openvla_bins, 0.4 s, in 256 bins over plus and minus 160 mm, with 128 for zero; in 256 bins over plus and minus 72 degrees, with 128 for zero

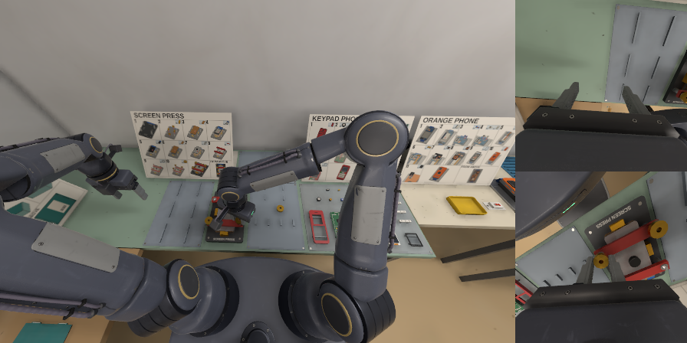R -66 170 612, 0 62 79, -90 -34 26, 27. L -441 84 599, 0 62 78, 100 3 -2, 82. Base. Camera 664, 0 -62 -79

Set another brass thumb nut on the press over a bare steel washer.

127 133 133 128 128 128 49 128 128 128 128 128 128 191 128 128 128
